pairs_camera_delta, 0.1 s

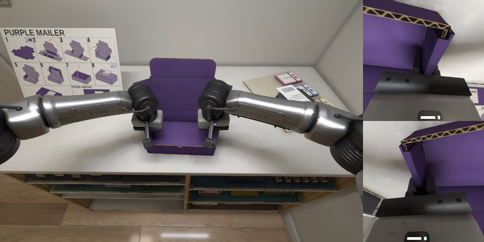R 110 42 584, 12 61 78, -99 4 12, 13. L -111 44 606, 0 61 79, -100 -3 3, 9. Base. Head 1 52. Camera 523, 0 -62 -79

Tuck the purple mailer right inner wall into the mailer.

R: position x=-1 y=+4 z=+3 rotation rx=+0.0 ry=-4.7 rz=+3.7 grip=-6 | L: position x=-1 y=+2 z=+1 rotation rx=-0.4 ry=+0.1 rz=+0.1 grip=-9 | base forward=+0 left=+0 turn_left=+0.0 | head pan=+0.1 tilt=-0.1
